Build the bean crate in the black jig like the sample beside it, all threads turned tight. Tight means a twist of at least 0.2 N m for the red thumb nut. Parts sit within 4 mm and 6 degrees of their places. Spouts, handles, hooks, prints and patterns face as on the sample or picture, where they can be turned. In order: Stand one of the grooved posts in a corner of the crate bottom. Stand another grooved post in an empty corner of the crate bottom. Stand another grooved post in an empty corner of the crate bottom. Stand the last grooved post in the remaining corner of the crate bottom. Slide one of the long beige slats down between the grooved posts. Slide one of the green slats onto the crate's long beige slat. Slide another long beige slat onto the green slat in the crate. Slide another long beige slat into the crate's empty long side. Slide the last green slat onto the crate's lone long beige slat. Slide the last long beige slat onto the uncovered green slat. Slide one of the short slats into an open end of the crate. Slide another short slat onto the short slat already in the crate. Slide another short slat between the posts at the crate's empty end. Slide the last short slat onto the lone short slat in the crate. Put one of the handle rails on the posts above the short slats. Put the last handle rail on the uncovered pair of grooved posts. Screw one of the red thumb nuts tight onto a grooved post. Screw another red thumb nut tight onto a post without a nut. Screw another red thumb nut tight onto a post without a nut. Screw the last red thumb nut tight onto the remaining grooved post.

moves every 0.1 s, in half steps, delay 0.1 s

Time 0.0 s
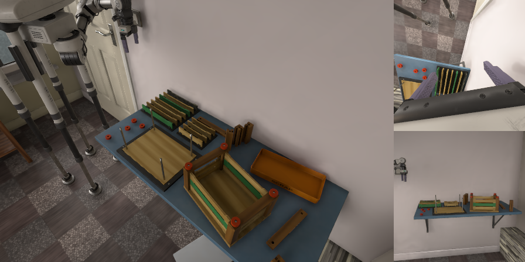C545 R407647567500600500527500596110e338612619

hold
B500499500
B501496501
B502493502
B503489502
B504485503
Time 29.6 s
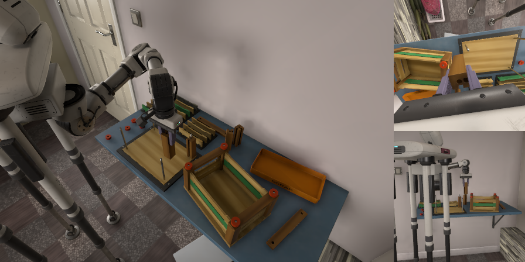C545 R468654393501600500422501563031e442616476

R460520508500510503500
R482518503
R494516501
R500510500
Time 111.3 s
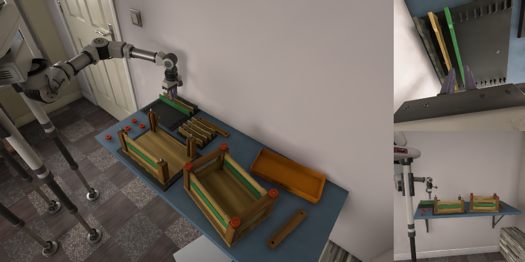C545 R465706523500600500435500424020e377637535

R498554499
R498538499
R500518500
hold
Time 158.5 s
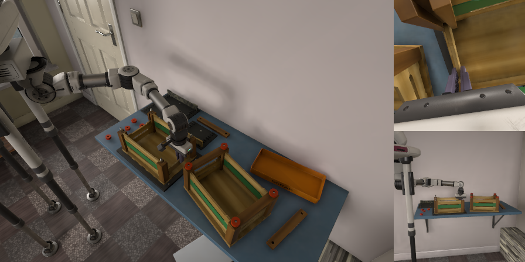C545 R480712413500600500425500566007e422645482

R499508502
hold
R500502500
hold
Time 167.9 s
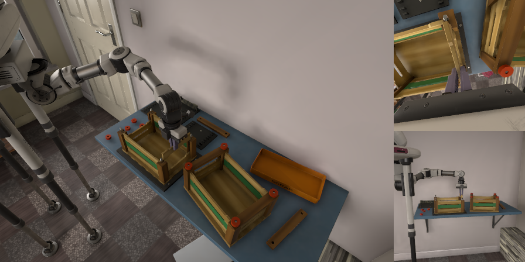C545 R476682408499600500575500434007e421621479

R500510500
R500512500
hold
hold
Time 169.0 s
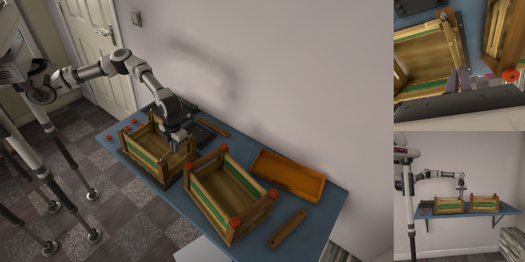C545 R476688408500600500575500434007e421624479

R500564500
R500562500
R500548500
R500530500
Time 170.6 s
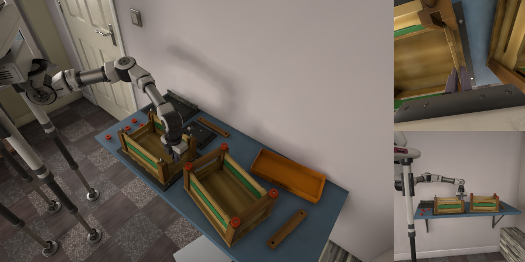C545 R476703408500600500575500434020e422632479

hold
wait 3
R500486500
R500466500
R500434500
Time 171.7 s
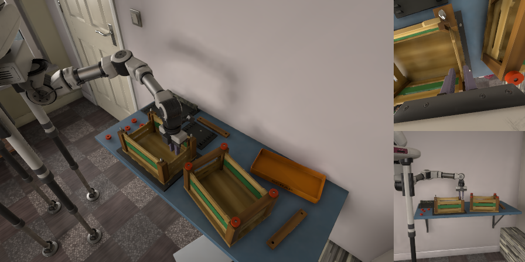C545 R476683408500600500575500434020e420621479

R500450500
R498476499
hold
hold
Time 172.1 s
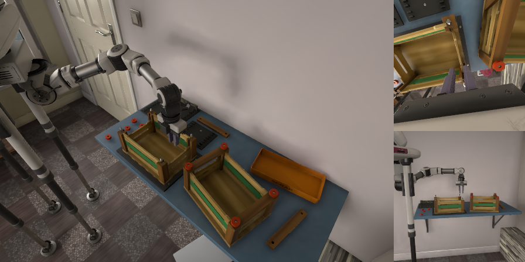C545 R476673408500600500575500434020e420617478

hold
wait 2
B501498500
B502495500
B504491500
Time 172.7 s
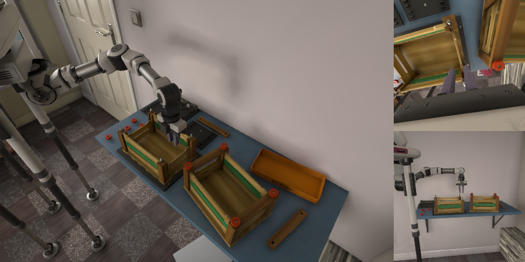C545 R476673408500600500575500434020e420617478

B505487500
B507483500
B508479500
R501500498 B509475500
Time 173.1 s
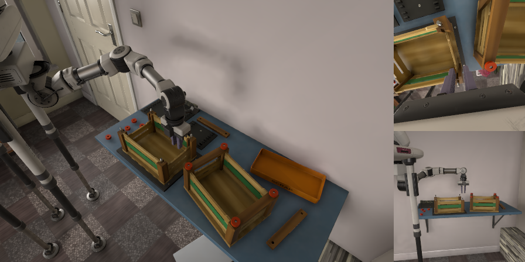C545 R481673402500600500575500434020e425617472

B511472500
B512470499
B513467499
B514464500
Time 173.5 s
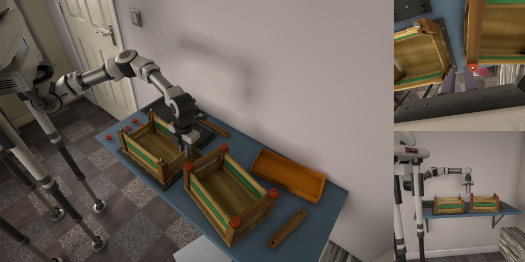C545 R490673392500600500575500434020e434617462

B516462500
B516460500
B517458499
B517456500
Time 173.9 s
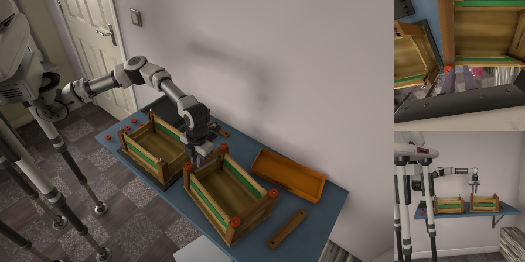C545 R502673378500600500575500434020e446617448

B518455500
B518455500
B518454499
B518454499
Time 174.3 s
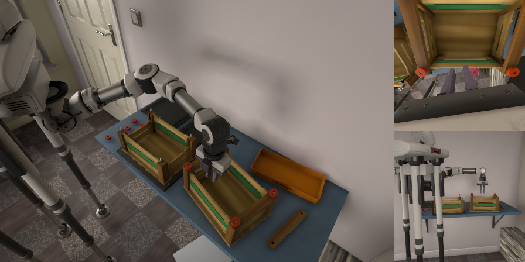C545 R515673362500600500575500434020e459617432

R500500500 B518454500
B518455500
B518455500
B517456499
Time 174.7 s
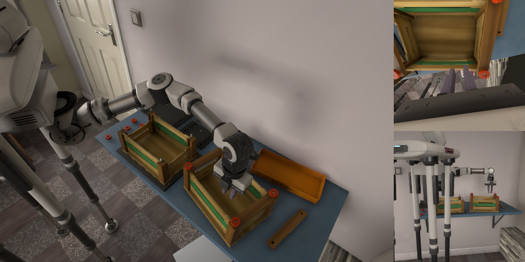C545 R528673346500600500575500434020e472617417

B517458499
B516460499
B515462500
B514465500
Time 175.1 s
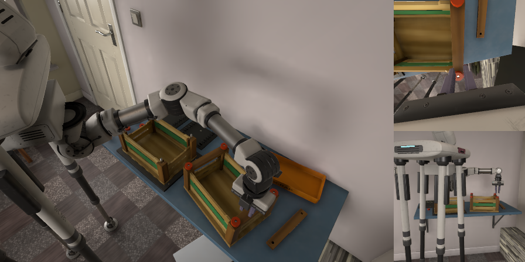C545 R540674332500600500575500434020e485617402

B513467500
B512470500
B511473500
B509477500
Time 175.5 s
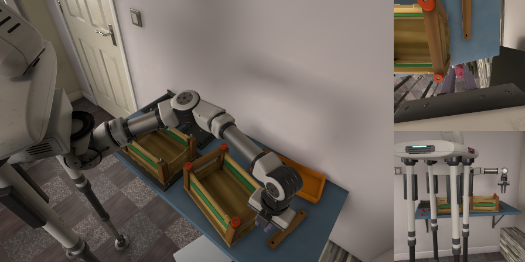C545 R549674321500600500575500434020e494617392

B508480500
B506484500
B505487499
B503491500
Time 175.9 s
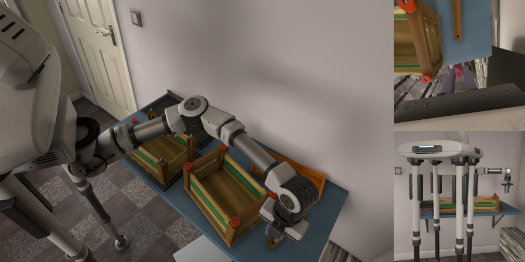C545 R554674315500600500575500434020e499617386

B502495500
hold
hold
hold
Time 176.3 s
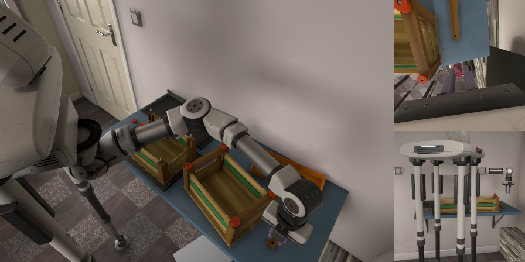C545 R555673314500600500575500434020e499617385

hold
R511512509500500500530
R523526519500502500500
R540548533500506500500
R554564542500510500500
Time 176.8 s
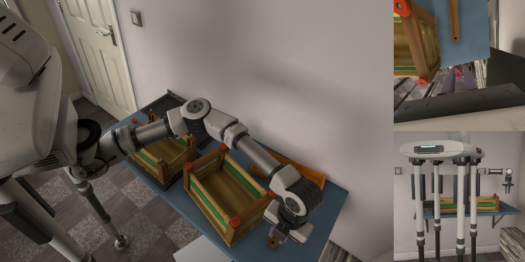C545 R558677317500600500574500433022e500621385

R563574549500512500500
R566574552500512500500
R568576553501512498500
R566576552501512498500
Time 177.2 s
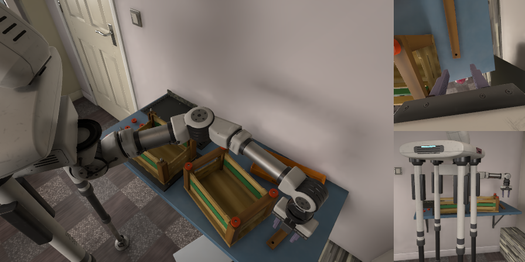C545 R571692327499600500568501427050e503631384

R565574550501512498500
R562570548500510497500
R546554538500506497500
R531536525501504498500
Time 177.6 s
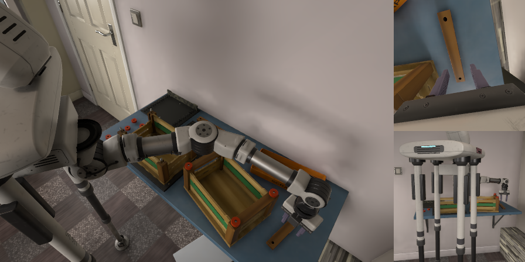C545 R584708338500600500562500422050e505641378

R517516511
hold
hold
hold
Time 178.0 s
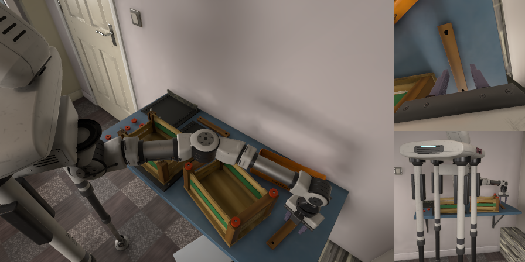C545 R587711340500600501561501421050e505642375

hold
R493508505
R486518507
R486536507499498502500
R492548504
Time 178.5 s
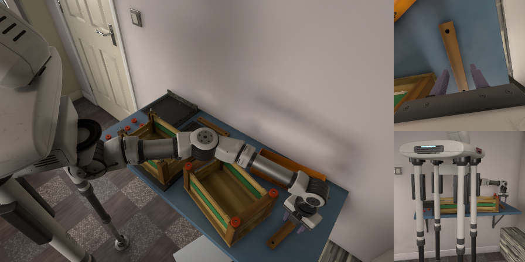C545 R585713341500600501561500421050e504643379

R496546502
R497530500
R500514500
hold
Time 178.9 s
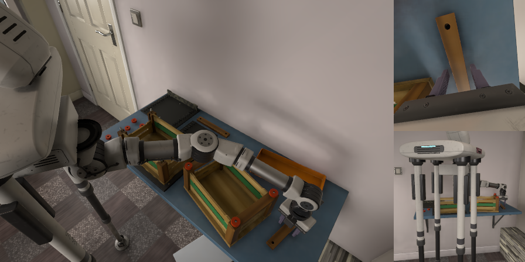C545 R584721341500600500562501421050e504647378

hold
R500498500500500500460
R500498500500500500460
R500500500500500500460
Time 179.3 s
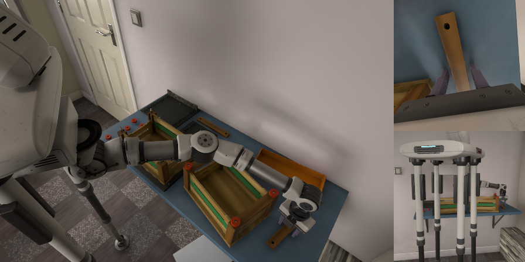C545 R585721341500600501562500421050e504647378

R498500499500500500460
R498500499500500500469
R500500500
hold
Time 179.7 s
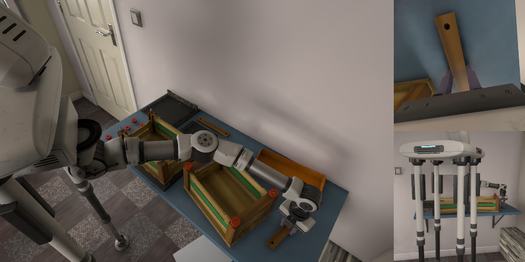C545 R585721341500600500562500421031e504647378

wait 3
R500486500
R500466500
R500436500
R497412503
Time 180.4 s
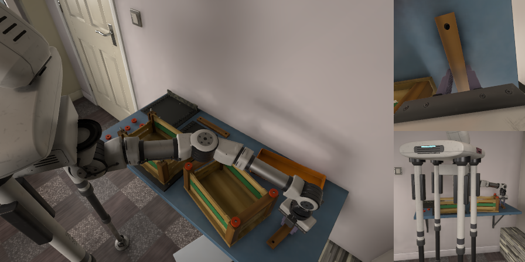C545 R585717341500600500562500421031e504643380

R493398505
R489392507500498500500
R484392510499496502500
R476394517499496502500
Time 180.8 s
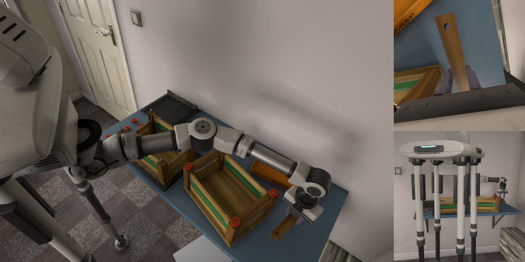C545 R583695342500600501562500422031e502632384

R467398522500496500500
R455406530500496500500
R439424540499496502500
R425444547499496502500
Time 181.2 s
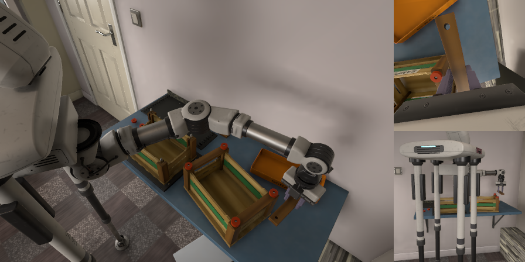C545 R575675347501600500565500424031e496620396

R416468555500496503500
R411488559500496503500
R408500562500496503500
R407502560499496502500
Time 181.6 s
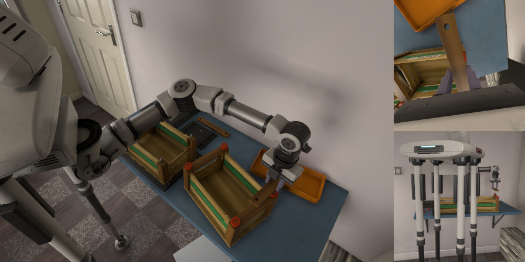C545 R557669359500600500567500426031e483614415

R407504560500496500500
R407504560500494500500
R407504560
R407504560499496502500e411502564
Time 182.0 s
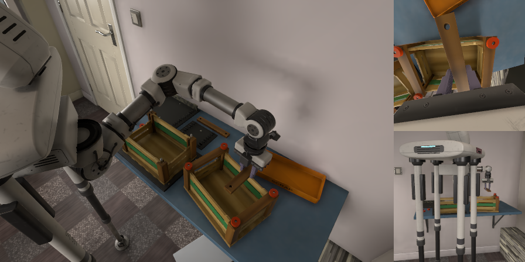C545 R537669371501600501570500428031e466611430

R408504562499496502500
R408504562499496502500
R408502562499496502500
R407502560500494503500
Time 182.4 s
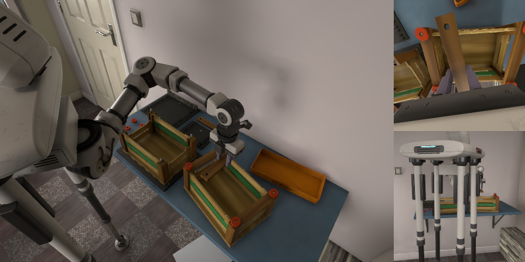C545 R518670384501600500571500430031e445612442

R407504560
R408504562499496502500
R408504562500496500500e380522523
R408504562500496500500
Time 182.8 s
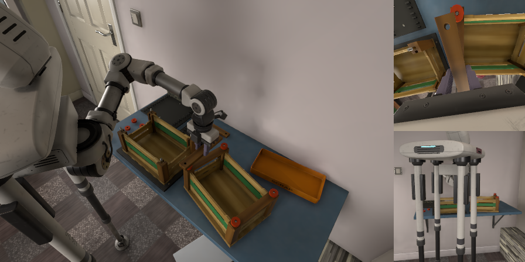C545 R498670397500600500574500433031e421614448

R411510559
R416516555499498502500
R437522542
R460528527
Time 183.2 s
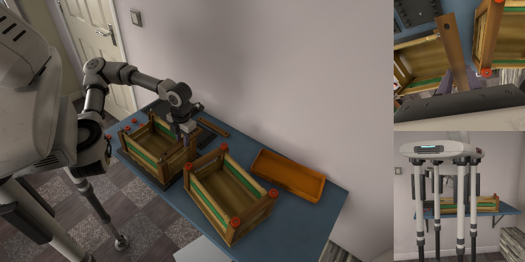C545 R480673408500600500575500434031e398620448

R483526512
R495520503
R500510500
hold
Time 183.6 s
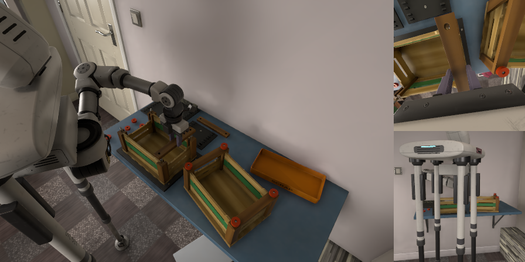C545 R477678411500600500575500434031e395622448

hold
hold
R503504500500498500500
R506508499
R507510498
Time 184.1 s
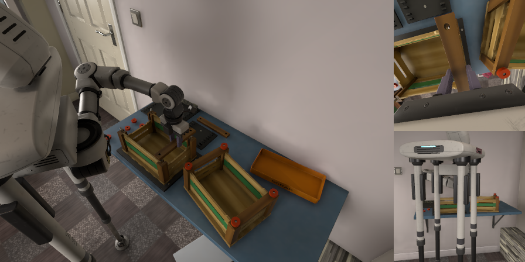C545 R477679411500600500576500435031e395622448

R504510498
R501510498
R500512500
R499512502
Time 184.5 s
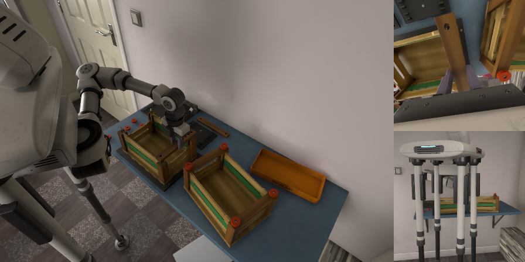C545 R478681410500600500576500435031e396623448

R497512500
R497510500
R499510502
R502508501
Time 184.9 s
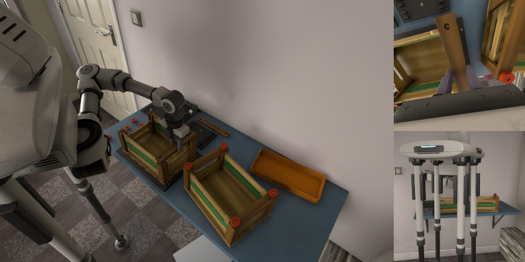C545 R477683410500600500576500435031e396624448

R506506499
R503504497
R498502496
R497502497
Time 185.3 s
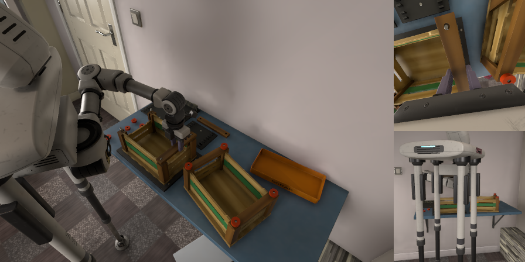C545 R478684410500600500576500435031e396624448

R499504502
R500506503
hold
hold
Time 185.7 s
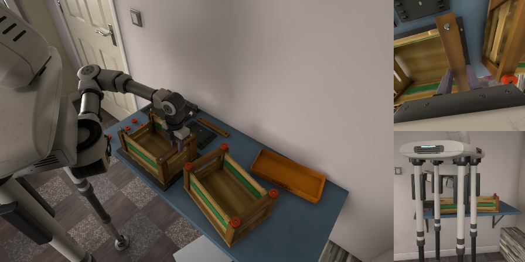C545 R478685410500600500576500435031e396625448

hold
R500504500
R500510500
R500512500
R500510500
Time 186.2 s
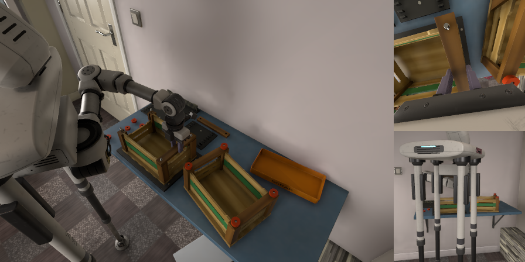C545 R478687410500600500576500435031e396626449

hold
hold
R500502500500500500513
hold
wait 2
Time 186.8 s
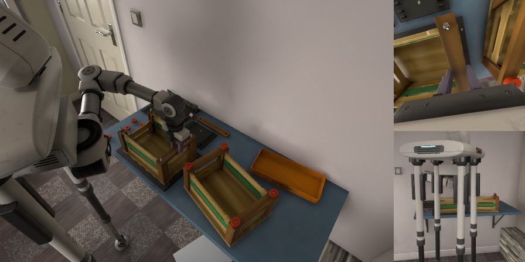C545 R478687410500600500576500435031e396626449

hold
hold
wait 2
R500484500500500500506
R503466503
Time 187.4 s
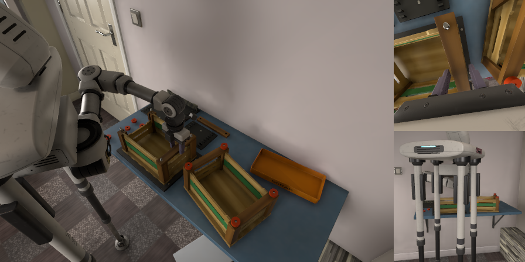C545 R478687410500600500576500435044e396625449

R510450513500494500500
R519444531500488500500
R536456558500474500500
R549476579500458500500e524488502
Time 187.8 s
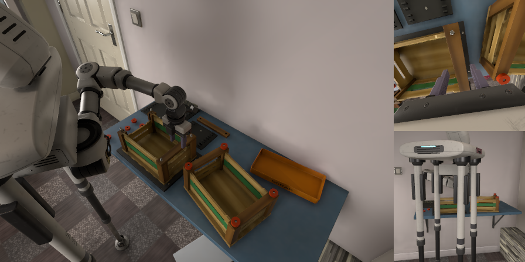C545 R480677415500600500579500439050e397620448

R554496588500450500500e533496504
R556508590500446500500e535498505
R556516590503446500500e539502506
R555522591503446500500
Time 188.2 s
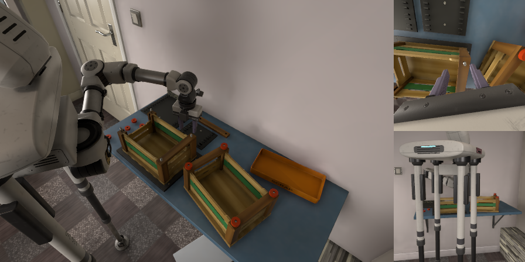C545 R492676433499600499596500472050e405620449

R556528590500446500500
R556530590501444498500
R554532588503444500500
R554536586503446500500
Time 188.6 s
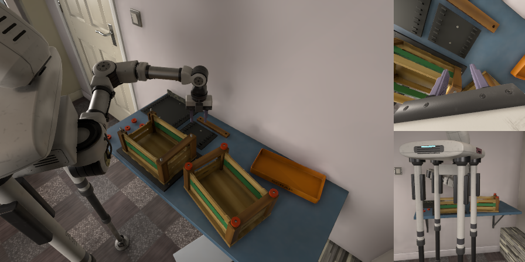C545 R503682452499600500599501511050e415622450

R552542584503446500500
R549550582501446498500
R547558578501446498500
R544568570500446500500
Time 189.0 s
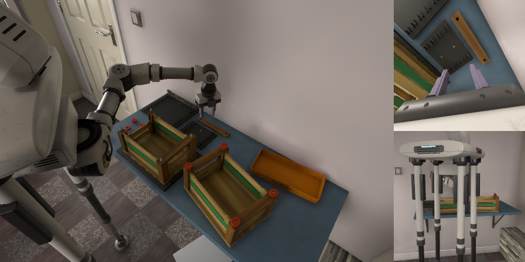C545 R513691469499600499587501548050e428628450

R537578556502452501500
R527582543503462500500
R515568525503476500500
R507548511
